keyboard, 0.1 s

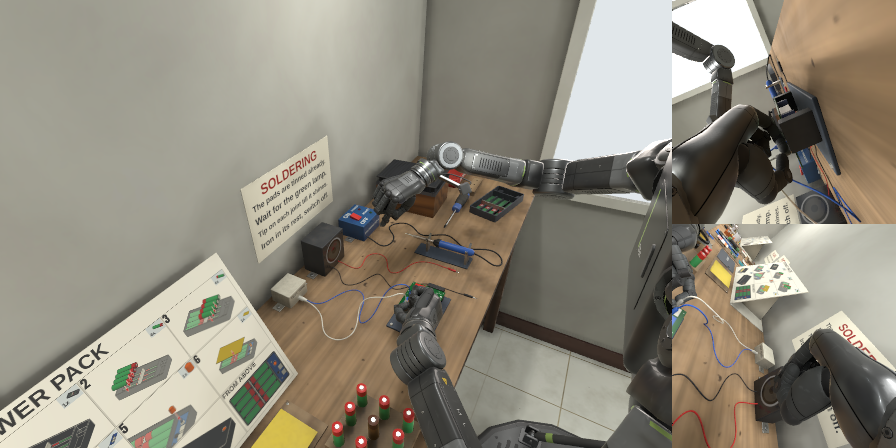R 80 535 783, -51 86 -5, -66 -43 -62, 0, tips 25 44 80, 17 46 124, 6 44 75, -10 40 66, -22 39 60. L 110 633 603, -43 34 83, -89 0 -46, 0, tips 15 -38 106, 20 -53 109, 7 -45 63, -10 -43 57, -22 -41 51. Base. Camera 1487, -4 56 83, 100 7 0

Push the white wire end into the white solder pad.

R> a6 f1 w15 k2 e4 L> d2 r4 s5 l1
